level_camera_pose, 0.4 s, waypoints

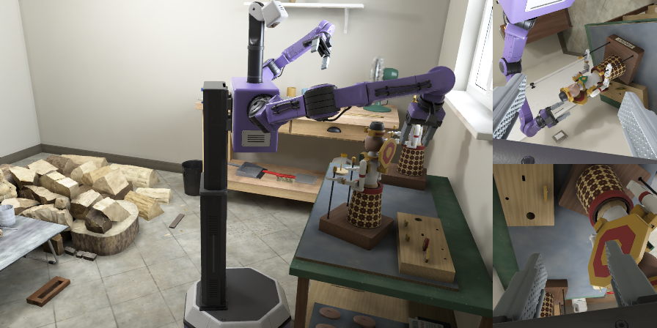R 542 341 1201, -4 94 35, -100 -7 6, 61. L 335 150 1840, -23 57 -79, 57 73 37, 94. Base. Camera 750, 1 34 94, 100 -3 0
R636585550496594535400493506061 L584537710477557421557573537094 B500500500

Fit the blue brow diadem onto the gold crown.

R645622529493599489403496526061
